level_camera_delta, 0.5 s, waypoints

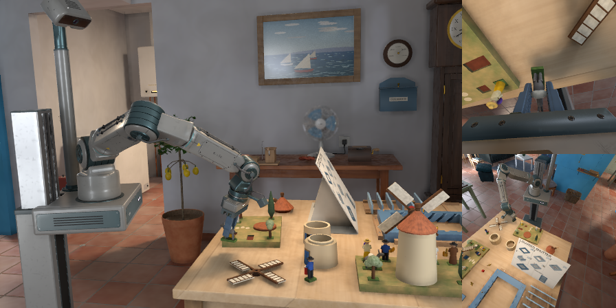R -26 466 1392, -29 95 14, -42 1 -91, 24. Base. Camera 1347, -1 15 99, 100 4 0

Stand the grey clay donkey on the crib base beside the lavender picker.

R535493549500579500476 B500500500
